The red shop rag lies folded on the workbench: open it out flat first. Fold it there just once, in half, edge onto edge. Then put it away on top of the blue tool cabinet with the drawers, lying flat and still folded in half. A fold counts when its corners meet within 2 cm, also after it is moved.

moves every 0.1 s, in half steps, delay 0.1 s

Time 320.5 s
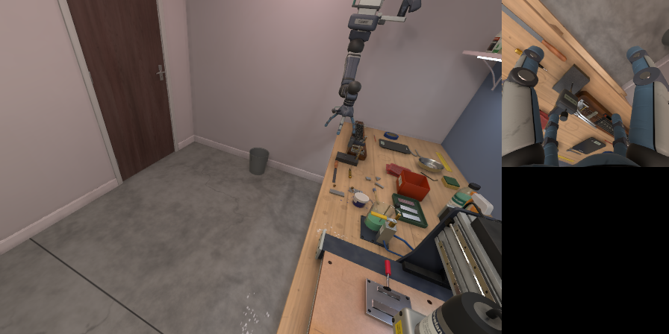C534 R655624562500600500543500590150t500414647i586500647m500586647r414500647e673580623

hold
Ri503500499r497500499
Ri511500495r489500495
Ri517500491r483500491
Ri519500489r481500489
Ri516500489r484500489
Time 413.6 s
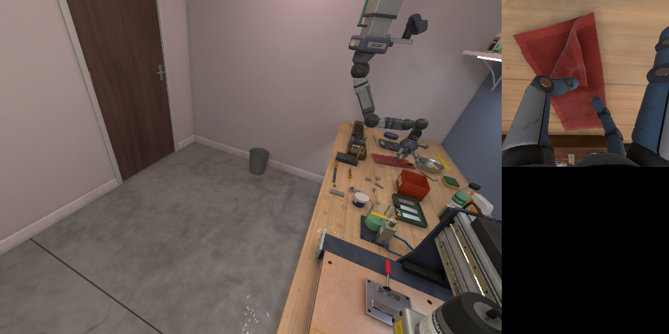C534 R774666554500600500408500461036t500474646i615500629m500526646r385500629e717616588

R500528500
R500526500
R500516500
R500504502
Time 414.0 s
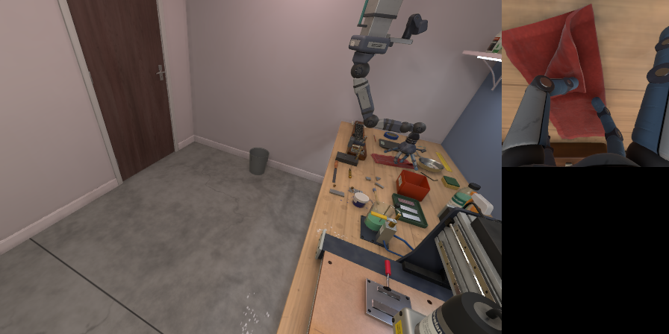C534 R773672554499600500408500461036t500474646i615500629m500526646r385500629e717617588

hold
hold
R506494504t500499501
R512490506
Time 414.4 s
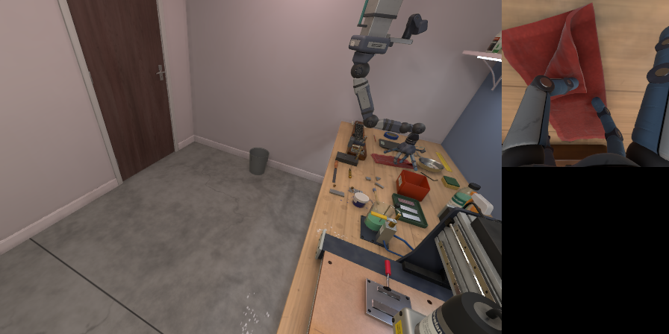C534 R773673554500600500408500461036t500474646i615500629m500526646r385500629e716617588

R510500504
R504514500
R500512500
hold
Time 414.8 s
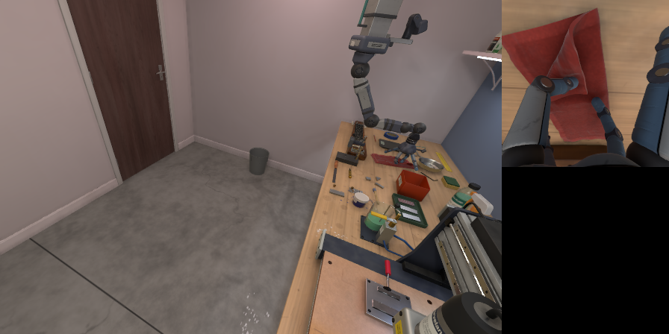C534 R775673555499600500408500461037t500474647i615500629m500526646r385500629e718616588

hold
R502502500t500502500m500499500
R504502502t500506500m500495500
R504502502
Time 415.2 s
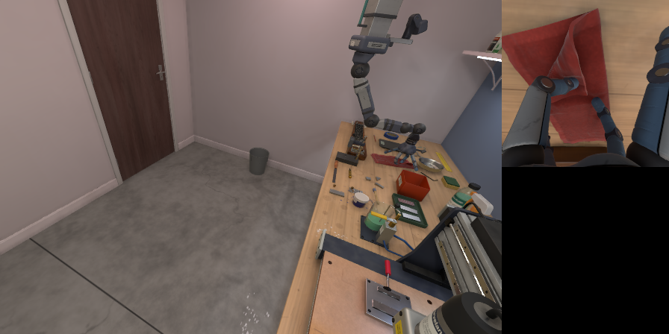C534 R775673555500600500408500461035t500475647i615500629m500526646r385500629e718616588

R504502502t500505500m500495500
Rt500506500m500495500
R502502502m500495500
R504502502t500505500m500495500
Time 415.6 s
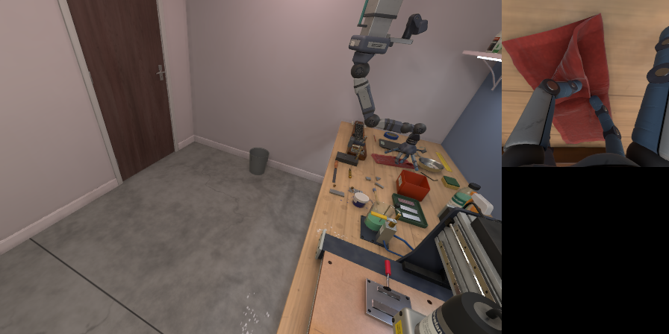C534 R776673555500600500408500461022t500482647i615500629m500520647r385500629e718616588

R504500502t500506500m500494500
R502502502t500505500m500494500
R502502502t500506500m500494500
R504502502t500506499m500494499
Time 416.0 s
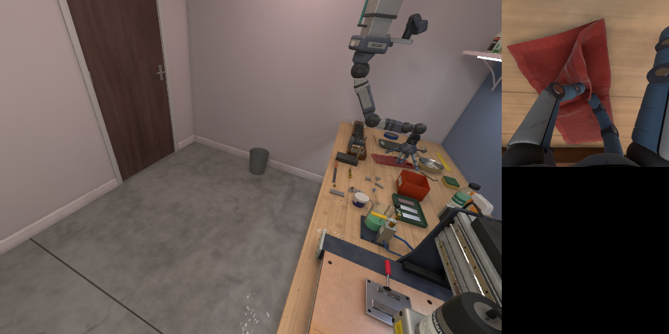C534 R777673556500600500408500461010t500489647i615500629m500515647r385500629e719615588

R504502502t500506499m500493499
R504502502t500506500m500493499
Rm500493499
R504502502t500502499m500495498
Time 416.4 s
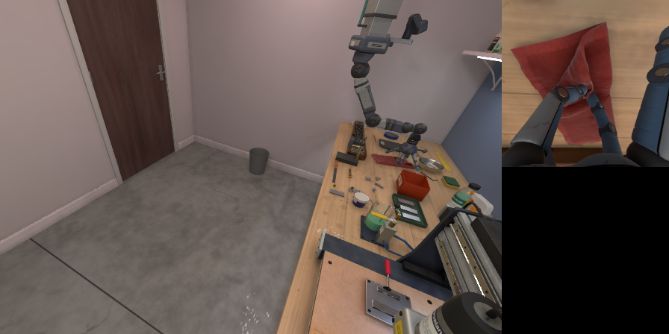C534 R778673556500600500408500461002t500493648i615500629m500512649r385500629e720615588

R504502502t500507496i498500502m500488494r502500502
Rt500510494i494500505m500483491r506500505
Rt500511494m500483491
Ri494500505r506500505
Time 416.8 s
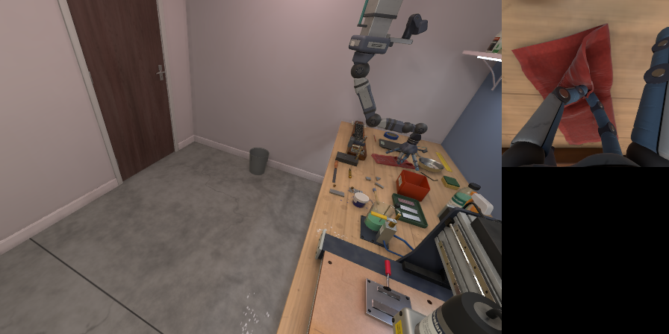C534 R779673556500600500408500461001t500494648i611500632m500511648r389500632e720615588

Ri494500505r506500505
R502500502i494500505r507500505
R506486504i493500505r507500505
R510470506
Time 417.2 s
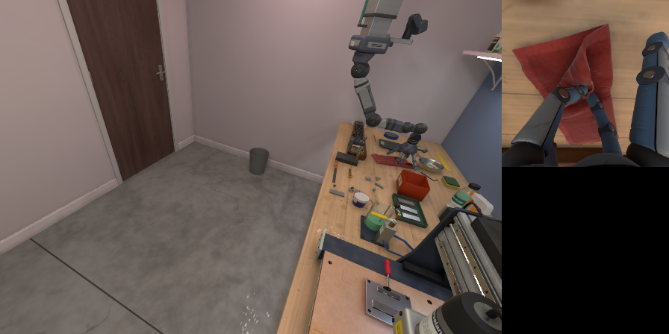C534 R779673557499600500408500461001t500494648i605500637m500511648r396500638e720615588

R512462506r505500503
R512466504i498500501
R508480502i498500501r503500502
Ri497500502r503500502
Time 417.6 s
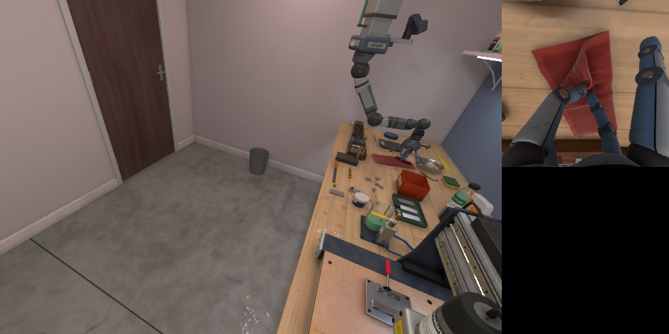C534 R781666558500600500408500461001t500494648i600500641m500511648r402500641e722613588

Ri496500502
R500500500i497500501r501500500
R502498502500502500500
R516492510500512500500i497500501
R530486519500522500500i495500502r503500501
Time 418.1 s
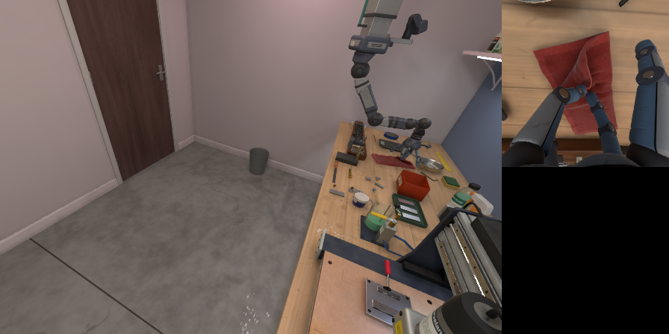C534 R781665558500600500408500462001t500494648i595500643m500511648r404500643e723613588

R537486523500526500500i495500502r504500502
R537492525500526500500r504500502
R537502525500520500500i498500501r504500502
R535510527500514500500
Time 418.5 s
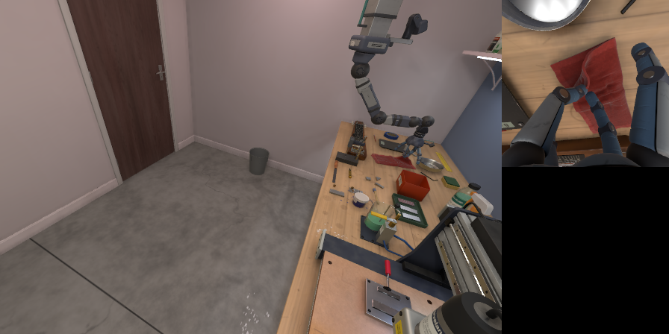C534 R789663563499600500402499480001t500494648i591500644m500511648r407500644e728609589

R533516525500510500500
R531522523500506498500
R526522519500504498500
R520520515
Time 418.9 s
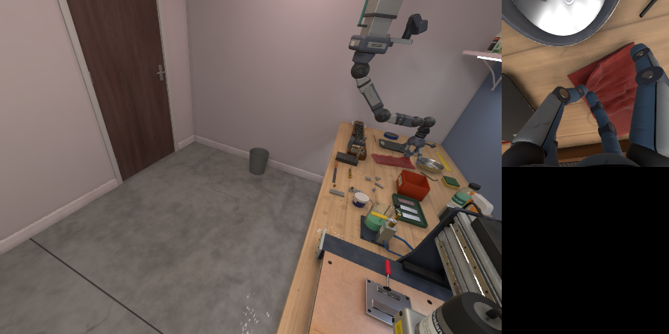C534 R797666568499600500401499488001t500494648i590500645m500511648r410500645e734606591

R512512506
R504502502
hold
hold
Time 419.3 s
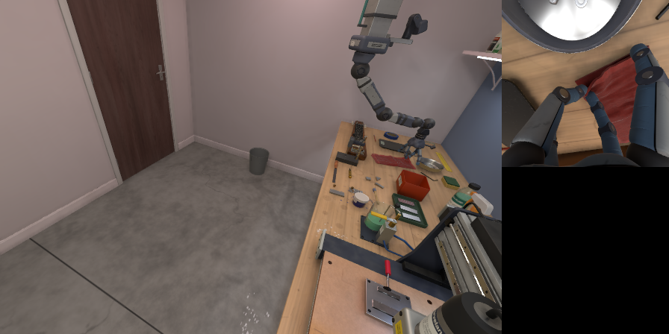C534 R799669570500600500401500489001t500494648i590500645m500511648r410500645e736604591

hold
Rt500502497i507500497m500492495r494500497
Rt500485500i514500492m500509498r486500492
Rt500473500i520500487m500521498r477500485
Rt500477500i516500489m500523500
